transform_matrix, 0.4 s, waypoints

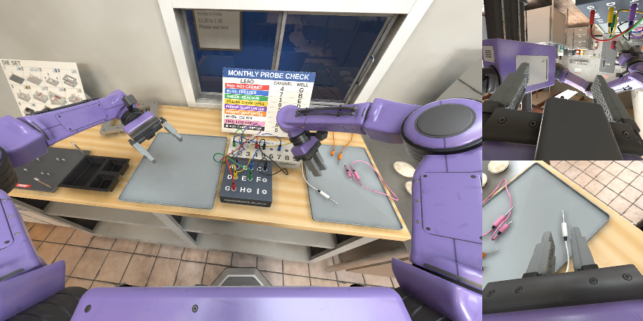R 461 -276 118, -52 -56 -65, -73 68 1, 27. L 477 236 217, -56 -74 -36, 76 -64 13, 94. Base. Head 0 52. Camera 126 1 595, 62 0 -78, 0 -100 0
right matrix: -0.436 -0.732 -0.523 0.461 -0.477 0.681 -0.556 -0.276 0.763 0.007 -0.646 0.118; gripper: 0.027
left matrix: 0.325 0.761 -0.562 0.477 0.203 -0.636 -0.744 0.236 -0.924 0.128 -0.361 0.217; gripper: 0.094
base: 0.000 0.000 0.000
head: -0.001 0.899

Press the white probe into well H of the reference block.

right matrix: -0.438 -0.732 -0.522 0.431 -0.477 0.681 -0.555 -0.316 0.762 0.006 -0.647 0.068
left matrix: 0.331 0.760 -0.559 0.477 0.203 -0.636 -0.744 0.235 -0.921 0.133 -0.365 0.217
base: 0.000 0.000 0.001
head: -0.001 0.897
